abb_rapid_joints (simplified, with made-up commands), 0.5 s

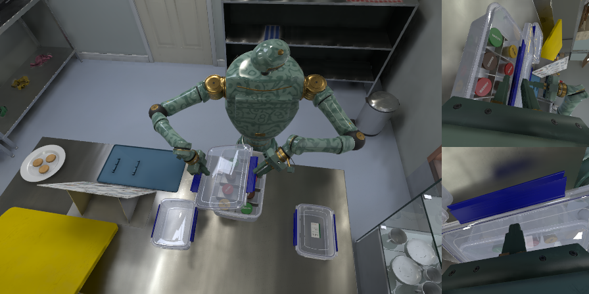R joints 76 67 -63 111 128 -94 -13, 460 -264 121, 6 42 -90, -99 13 0, 0. L joints 79 37 -71 121 -135 57 77, 484 -23 184, 38 -75 -54, -8 -61 79, 24. Torso joints 292. Base. Camera 1055 -81 1204, -57 -10 -82, -7 100 -7
T_ROB_R: MoveAbsJ [75.5,67.4,-63.3,111.5,127.9,-93.7,-13.2], v10, fine, tool0;
T_ROB_R: g_MoveTo 0.0;
T_ROB_L: MoveAbsJ [78.7,36.7,-71.4,121.2,-135.4,57.3,76.8], v10, fine, tool0;
T_ROB_L: g_MoveTo 24.0;
Set_torso [291.8];
Set_base [0.0,0.0,0.0];

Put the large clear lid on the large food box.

T_ROB_R: MoveAbsJ [75.5,67.3,-63.3,111.4,127.9,-93.7,-13.2], v10, fine, tool0;
T_ROB_L: MoveAbsJ [78.5,36.3,-71.6,121.5,-137.1,57.9,78.2], v10, fine, tool0;
T_ROB_L: g_MoveTo 0.0;
Set_base [0.0,0.2,0.0];
